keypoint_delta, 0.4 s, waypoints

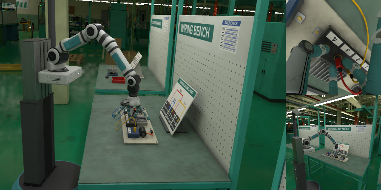R -31 643 1738, 0 100 8, 6 -8 100, 37, tips 0 -26 146, 111 -36 131, 16 21 146, -16 21 147, -110 -36 132. Base. Camera 1531, 2 27 96, 100 -6 0

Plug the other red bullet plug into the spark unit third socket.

R501479519501499505500500495t500503500i502500498m497498501r503497500l497499498 B500500500
